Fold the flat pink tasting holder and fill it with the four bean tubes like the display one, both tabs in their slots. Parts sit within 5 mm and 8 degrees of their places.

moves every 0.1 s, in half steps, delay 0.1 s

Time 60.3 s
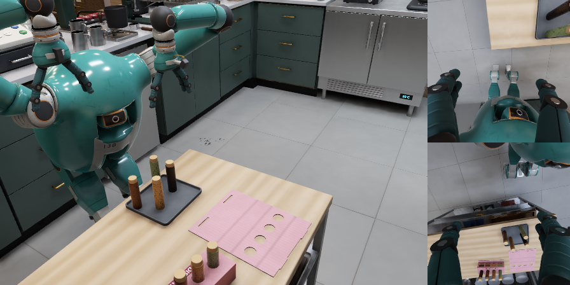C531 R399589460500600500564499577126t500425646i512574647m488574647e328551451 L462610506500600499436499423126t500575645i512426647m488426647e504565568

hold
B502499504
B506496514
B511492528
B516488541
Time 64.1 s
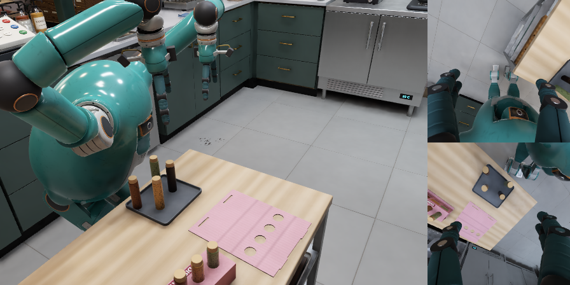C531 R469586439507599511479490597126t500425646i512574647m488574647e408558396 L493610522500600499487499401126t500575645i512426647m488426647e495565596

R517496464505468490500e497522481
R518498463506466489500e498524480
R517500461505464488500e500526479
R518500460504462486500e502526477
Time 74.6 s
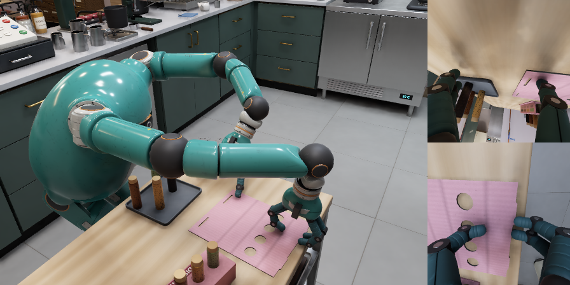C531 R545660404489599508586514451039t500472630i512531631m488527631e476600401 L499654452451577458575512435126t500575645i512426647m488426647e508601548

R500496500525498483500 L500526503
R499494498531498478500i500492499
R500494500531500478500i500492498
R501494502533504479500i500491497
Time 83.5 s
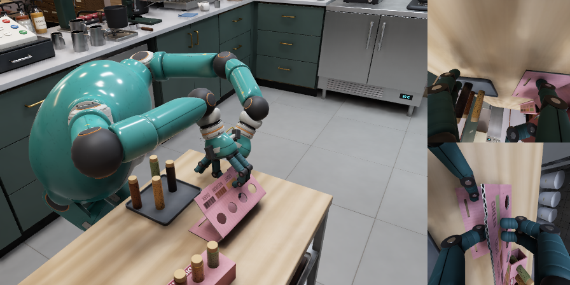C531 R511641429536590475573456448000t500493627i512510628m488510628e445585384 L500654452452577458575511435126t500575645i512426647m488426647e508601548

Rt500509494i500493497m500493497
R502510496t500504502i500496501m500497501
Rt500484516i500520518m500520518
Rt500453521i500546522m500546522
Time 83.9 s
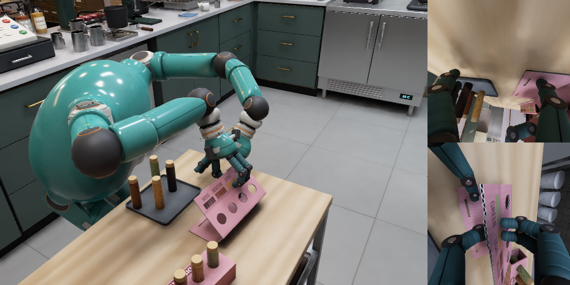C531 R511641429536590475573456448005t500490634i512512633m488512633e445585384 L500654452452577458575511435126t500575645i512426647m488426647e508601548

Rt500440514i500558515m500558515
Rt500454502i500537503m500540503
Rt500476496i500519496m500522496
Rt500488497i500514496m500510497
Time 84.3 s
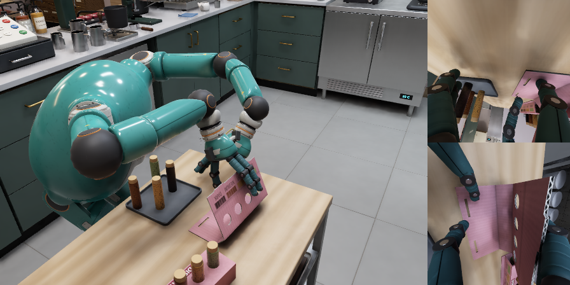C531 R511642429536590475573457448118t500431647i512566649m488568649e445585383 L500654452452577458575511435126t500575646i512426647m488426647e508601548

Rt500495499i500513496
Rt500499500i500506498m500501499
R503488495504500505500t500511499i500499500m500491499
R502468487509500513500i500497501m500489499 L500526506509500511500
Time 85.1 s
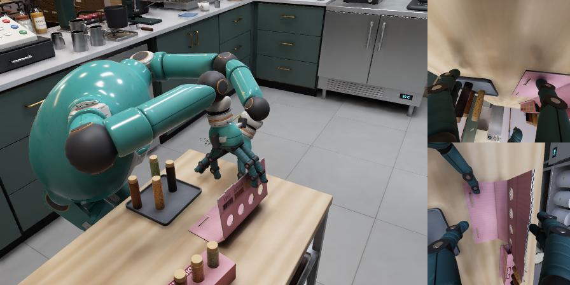C531 R511629425520597486579476444113t500437646i512572647m488562647e443583384 L500654452451575457575511434126t500575645i512426647m488426647e509602549

R547450459522500528500i500489499m500497499 L498526504509500511500
R560460453521500527500t500503499i500490499m500497499
R570478449517500525500t500503500i500497500m500499500 L498526504512500511500
R574494448511500519500t500502500i500497500
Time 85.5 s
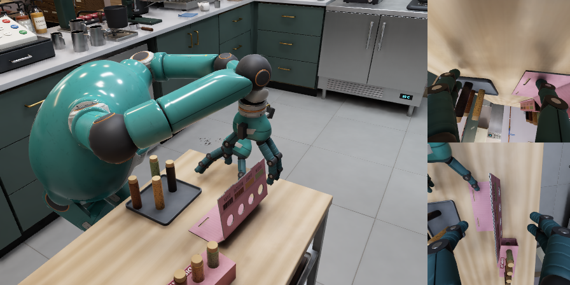C531 R523618415495600504581506442104t500438646i512561647m488558646e457581391 L500654452450574456575511434126t500575645i512426647m488426647e509603550

R571504448509500513500t500502500 Lt500494503
R564510452506500510500t500504501i500496501m500495501
R549510462505500509500t500514501i500489501m500487501
R525508480t500501500i500499500m500499500
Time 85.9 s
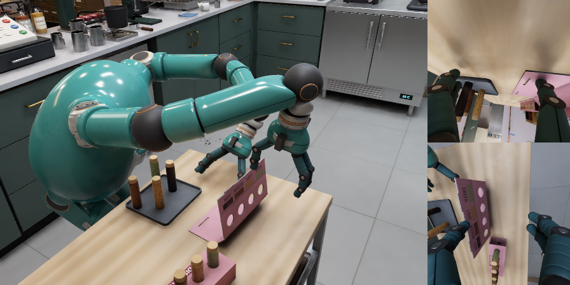C531 R536618407485598511581518444093t500444647i512556647m488553647e473582404 L500654452450574455575511434126t500574646i512426647m488426647e509603550

R509504492t500497499i500503499m500505499
Ri500505499m500507499
Lt500495501
Lt500496501
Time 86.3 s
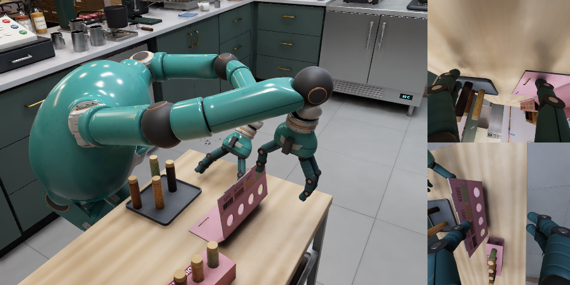C531 R537618406486598511581518443099t500441646i512557647m488557647e474583405 L500654452450574455575511434126t500574646i512426647m488426647e509603550

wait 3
Lt500496502
R505504496
R505506496
hold
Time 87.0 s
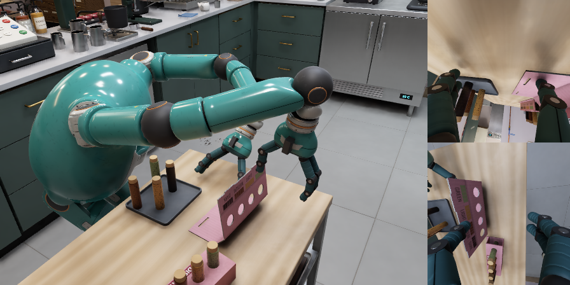C531 R537618406486598510580518443099t500441646i512558647m488558647e474583405 L500654452450574456575511434126t500575646i512426647m488426647e509603550

Lt500496501
hold
Lt500497501
R497518503504500505500
R490538506508500512500
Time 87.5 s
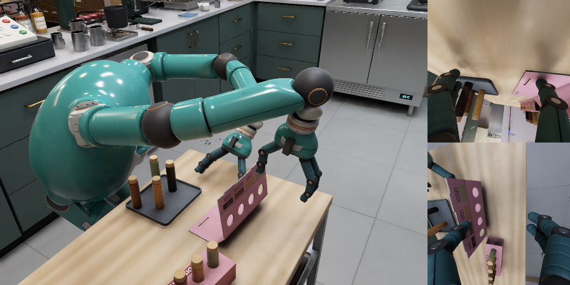C531 R537619406485598511580518443099t500441646i512558647m488558647e474583405 L500654452450574456575511434126t500575645i512426647m488426647e509603550

R484556512513500518500
R475564520518500524500e505528493 Lt500496502
R461552529519500528500e494520490
R448534538518500527500e487510479
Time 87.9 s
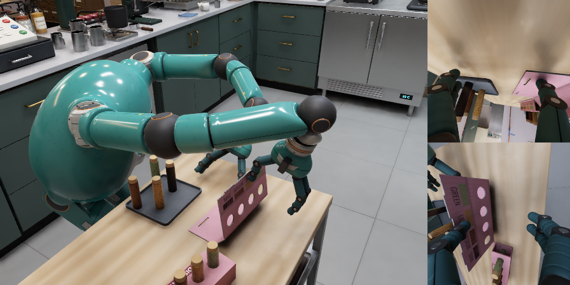C531 R530632411468592522575539447099t500441646i512558647m488558647e474589402 L500654452450574456575511434126t500575646i512426647m488426647e509603550

R442528543518500524500e475506471
R441530541517500522500e468506470
R442534540512500516500e464510465
R445540540e459508462
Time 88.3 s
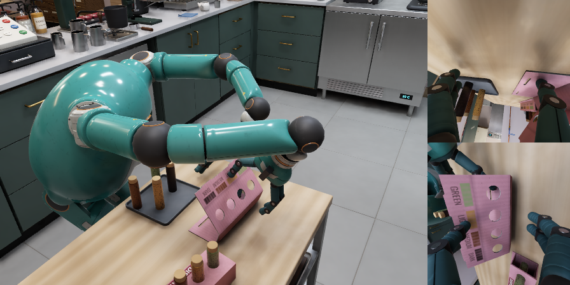C531 R516638421454583532568556452099t500441646i512558647m488558647e468590396 L500654452450574456575511434126t500575646i512426647m488426647e509603550

R454538535497502497500 Lt500497501
R464532526491502487500
R475524517486500478500t500499499
R484516512482500473500 Lt500497501
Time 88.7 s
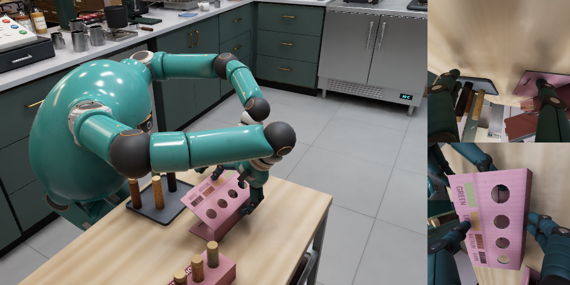C531 R507645427462588527572547449099t500441645i512558647m488558647e457590388 L500654452450574456575511434126t500575646i512426647m488426647e509603550

R491516508481500472500
R494518505481500472500
R500518503478500472500 Lt500497501
R503518500478500472500t500499501
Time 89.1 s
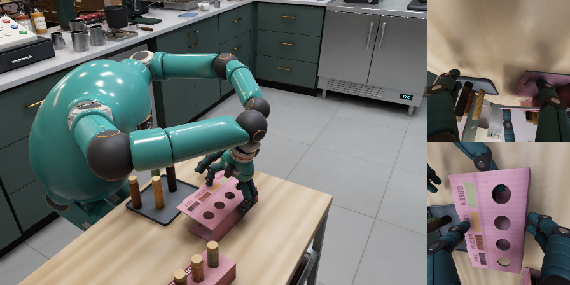C531 R505648428483598512580521443100t500440645i512558647m488558647e450588385 L500654452450574456575511434126t500575645i512426647m488426647e509603550

R509520498481500472500t500500501
R513522494482500473500
R516522491483502478500t500503501
R518520490488502484500t500505502 L498524501t500496502
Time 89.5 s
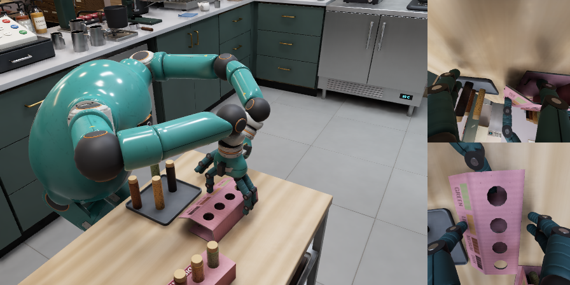C531 R507650427501600500582499443105t500436644i512558647m488558647e446587383 L500654452449573455574511434126t500576645i512426647m488426647e509604550

R516516491494502490500t500507502
R510512494496502495500t500509502 Lt500495502
Rt500511502
Rt500512503
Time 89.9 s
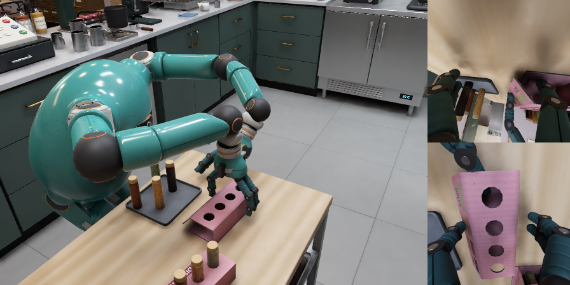C531 R509651427504600498582495443105t500436644i512558647m488558647e446587383 L500654452449573454575511434126t500575645i512426647m488426647e509604550

Rt500512503
Rt500512502
Rt500512502 Lt500495502
hold
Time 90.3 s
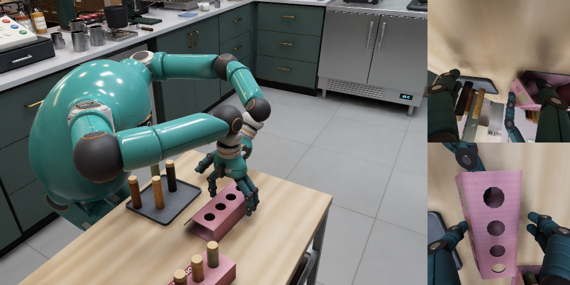C531 R508651427504600498582495443101t500439645i512558647m488558647e446587383 L500654452449573455575511434126t500575645i512426647m488426647e509604550

Rt500511502
hold
Lt500494503
Rt500510501
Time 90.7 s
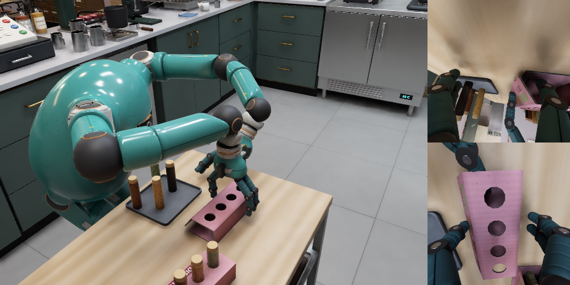C531 R508651427504600498582495443100t500441646i512558647m488558647e446587383 L500654452449573455575511434126t500575646i512426647m488426647e509604550

hold
Rt500504500i500495500m500495500
Rt500501500
Rt500500501i500495500m500495500 Lt500495502
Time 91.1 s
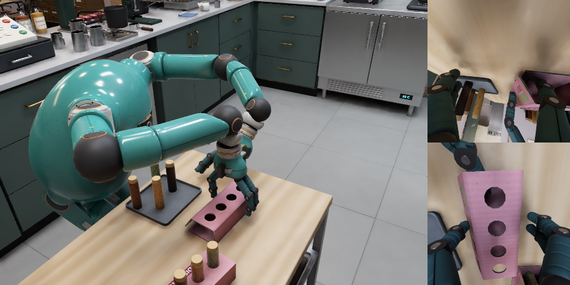C531 R509651427505600497582495443098t500439645i512554647m488554647e446587383 L500654452449573455575511434126t500574646i512426647m488426647e509604550

Rt500501500i500495500m500495500
Ri500495500m500495500
Rt500504501i500495500m500495500 Lt500496501
Rt500504501i500495500m500495500
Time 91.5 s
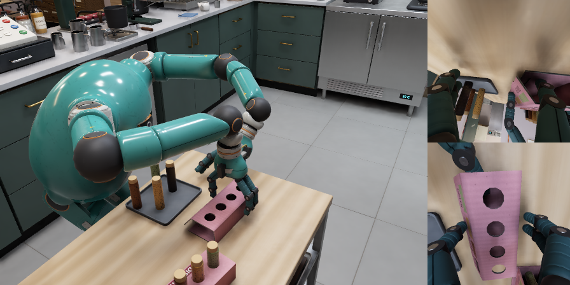C531 R509651427505600497582495443096t500436644i512550646m488549647e446587383 L500654452449573455575511434126t500574646i512426647m488426647e509603550

Ri500495500m500495500
Ri500495500m500495500 Lt500496502
Ri500495500m500495500
Ri500495500m500495500 Lt500495502
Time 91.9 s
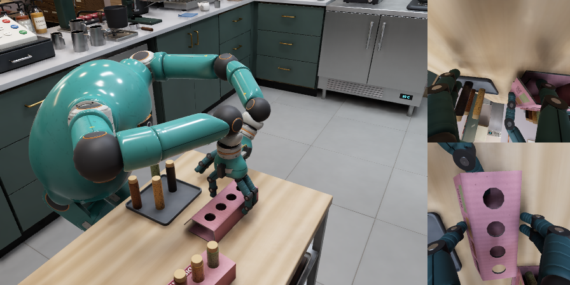C531 R509651427505600497582495443090t500436644i512543646m488543646e446587383 L500654452449573455575511434126t500575646i512426647m488426647e509603550

Ri500495500m500495500
Ri500495500m500495500
Ri500495500m500495500
Ri500499500m500499500
Rt500516502i500497500m500497500
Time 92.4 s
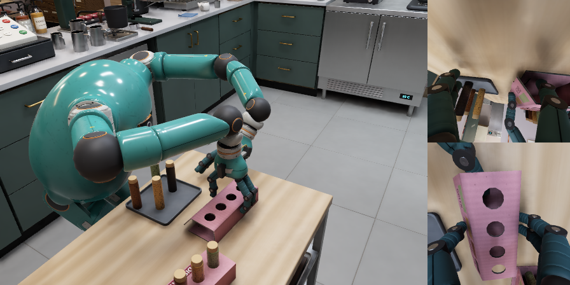C531 R509651427505600497582494443085t500436644i512538647m488538647e446587383 L500654452449573455575511434126t500575645i512426647m488426647e509603550

Rt500518502 Lt500495502
Ri500496500m500496500
Rt500513501i500494499m500494499
Rt500513501i500493499m500493499 Lt500495502
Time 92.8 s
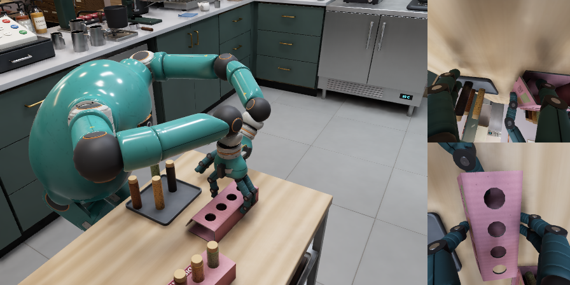C531 R509651427505600497582494443081t500441645i512539647m488539647e446587383 L500654452449573455575511434126t500575646i512426647m488426647e509603550

Rt500513501i500492499m500492499
Lt500494502
Rt500515501i500491499m500491499
Lt500494503
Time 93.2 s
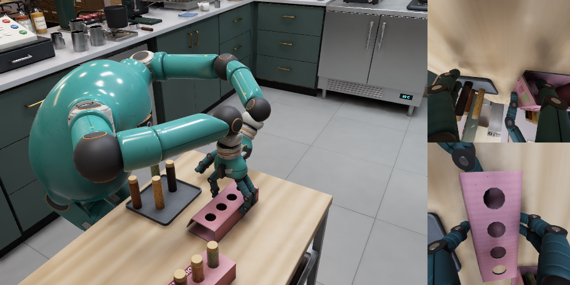C531 R509651427505600497582494443078t500442645i512538646m488538646e446587383 L500654452450574455575511434126t500574645i512426647m488426647e509603550

Rt500516501i500490499m500490499
Rt500516501i500489499m500489499
hold
Rt500516500i500488498m500488498
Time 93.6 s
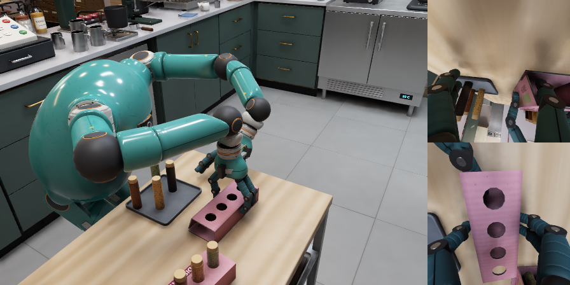C531 R509652427506600497582493443074t500446645i512537646m488537646e446587383 L500654452450574455575511434126t500574646i512426647m488426647e509603550

Lt500495502
Rt500516500i500486498m500486498
Lt500496501
Ri500486498m500486498
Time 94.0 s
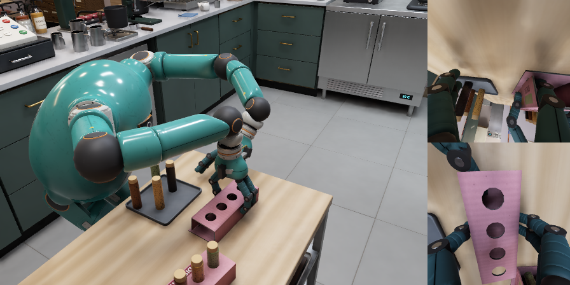C531 R509652426506600497581493442068t500450645i512536646m488536646e446587383 L500654452450574455575511434126t500574646i512426647m488426647e509603550

hold
Lt500496501
hold
hold
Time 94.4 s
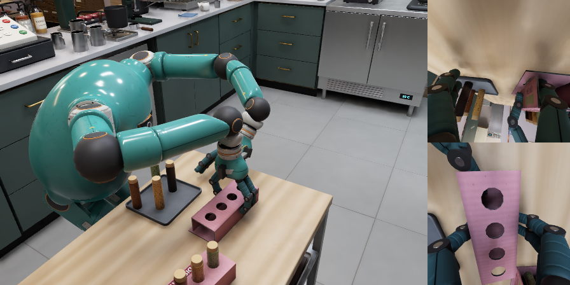C531 R510652426506600497581493442066t500451645i512535646m488535646e446587383 L500654452450574455575511434126t500575645i512426647m488426647e509603550

Lt500496502
hold
Lt500495502
Lt500495502
Rt500509500i500491499m500491499
Rt500508500i500492499m500492499
Rt500506500
Ri500493499m500493499 Lt500495502
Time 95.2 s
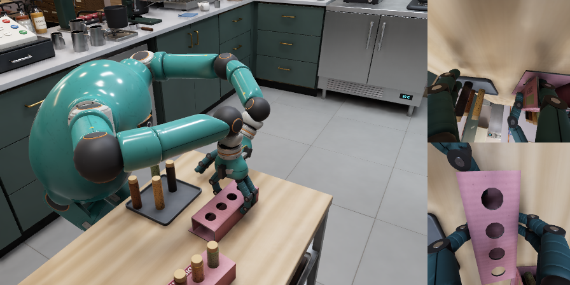C531 R510652426506600497581493442067t500451645i512536646m488535646e446587383 L500654452450574455575511434126t500575646i512426647m488426647e509603550

Rt500505500
Ri500494499m500494499
Rt500505500
Ri500494500m500494500
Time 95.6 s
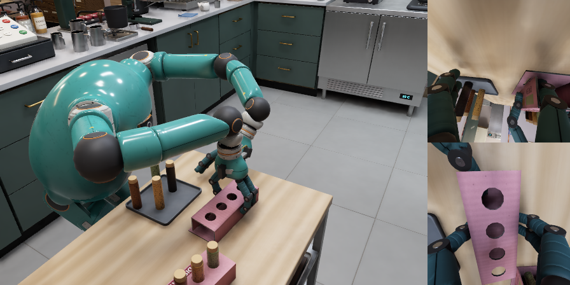C531 R509652426506600497581493442068t500451645i512536646m488536646e446587383 L500654452450574455575511434126t500575646i512426647m488426647e509603550

Lt500494502
hold
hold
hold
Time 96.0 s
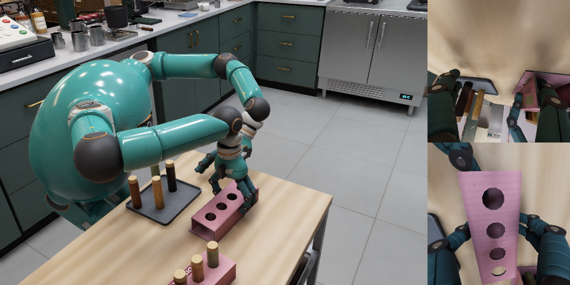C531 R509652426506600497581493442069t500450645i512537647m488537647e446587383 L500654452450574455575511434126t500575645i512426647m488426647e509603550

R500506497500500500500 L498526504508500512500t500494503
R500506497499500498500 L498528504502500517500
R500508500497500497500 L498528504500500518500t500494503
R500508500495500494500 L497528503502502517500t500494502
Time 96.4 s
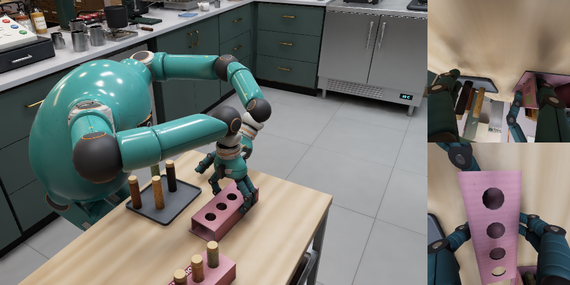C531 R509652427508600495581491443069t500450645i512537647m488537647e445587383 L500654452447570451575510434126t500574646i512426647m488426647e510606552

R500508497493500492500 L496526501506502516500
R502508499493500492500 Lt500495501
R502508499 Lt500496501
hold
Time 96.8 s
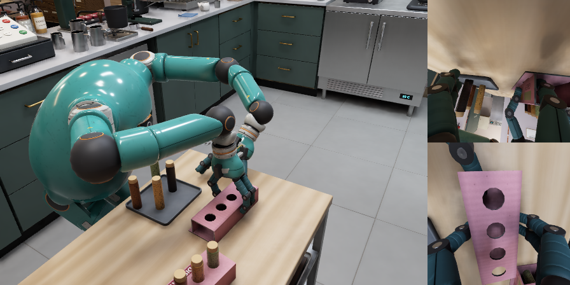C531 R509652427514599491581484443069t500450645i512536647m488536647e444587383 L500654452446567449574510434126t500574646i512426647m488426647e510608553

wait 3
R502508499499500498500 Lt500495502
R500510497
R500510497
hold
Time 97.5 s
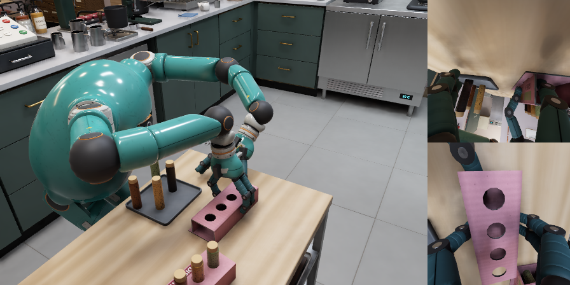C531 R509652427515598491581483443069t500450645i512536647m488536647e444587382 L500654452446567449574510434126t500574646i512426647m488426647e510608553

R502506496504502507500 Lt500494503
R503502497508500512500
R503502497505500509500
Rt500510500i500489499m500489499
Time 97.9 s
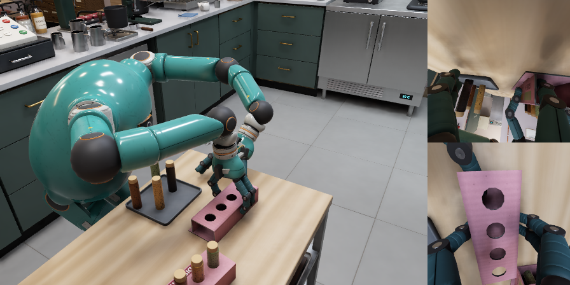C531 R509652426510599494581488443068t500450645i512536647m488536647e445588383 L500654452446567449574510434126t500574646i512426647m488426647e510608553

L494526502t500495501
Lt500496501
hold
Lt500496501
Rt500508500i500492499m500492499 Lt500497501
Rt500503500i500497500m500497500
Rt500499500i500501500m500501500 L494524500t500496502
R499500498t500498500i500502500m500502500 L494520500
R502496499t500497500i500503500m500503500 L496514501t500495502
